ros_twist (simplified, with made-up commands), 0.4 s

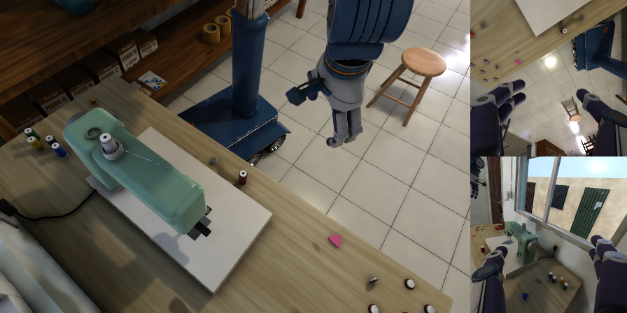R 556 -71 461, 56 82 -10, 81 -52 27, 126, tips 0 -75 146, 12 74 147, -12 74 147. L 359 722 426, -24 -7 -97, -31 -94 14, 81, tips 0 53 146, 12 -45 147, -12 -45 147. Camera 709 879 813, -36 -41 -84, -78 62 3

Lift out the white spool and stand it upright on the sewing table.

right_twist: {linear: {x: 0.000, y: 0.000, z: 0.000}, angular: {x: 0.00, y: 0.00, z: 0.00}}
right_gripper: {position: 0.126}
right_thumb: {thumb_x: 0.000, thumb_y: 0.000, thumb_z: 0.000}
right_index: {index_x: 0.000, index_y: 0.000, index_z: 0.000}
right_middle: {middle_x: 0.000, middle_y: 0.000, middle_z: 0.000}
left_twist: {linear: {x: 0.128, y: -0.110, z: -0.022}, angular: {x: -0.22, y: 0.17, z: -0.65}}
left_gripper: {position: 0.051}
left_thumb: {thumb_x: 0.000, thumb_y: -0.028, thumb_z: 0.000}
left_index: {index_x: 0.000, index_y: 0.031, index_z: 0.000}
left_middle: {middle_x: 0.000, middle_y: 0.031, middle_z: 0.000}
